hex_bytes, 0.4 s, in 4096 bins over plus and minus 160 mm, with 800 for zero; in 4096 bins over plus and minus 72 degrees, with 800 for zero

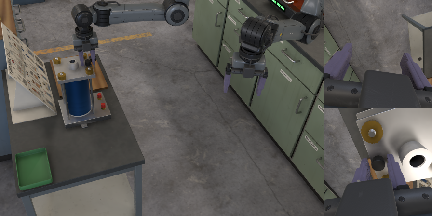R -272 923 1294, 1 100 0, -96 1 -27, 35. L 285 760 941, 0 100 0, -99 0 11, 94. Base. Camera 1191, 3 67 74, 100 -4 0

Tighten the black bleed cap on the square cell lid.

8088067F97F87FB2AEA15800800800800800800000800800800
